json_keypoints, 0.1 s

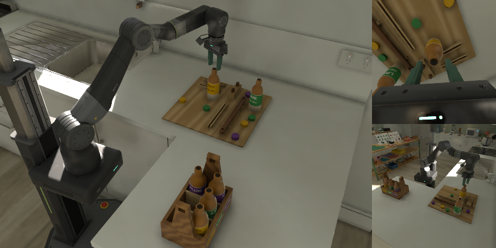R 418 590 1095, 0 0 -100, -86 52 0, 48. Camera 827 -724 1924, -29 70 -65, 92 39 0
{"arm": {"points": [417.4, 590.4, 1215.5, 446.7, 572.6, 1095.5, 388.5, 607.9, 1095.4]}}

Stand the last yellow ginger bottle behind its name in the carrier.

{"arm": {"points": [417.6, 590.2, 1194.5, 446.9, 572.5, 1074.5, 388.8, 607.8, 1074.4]}}
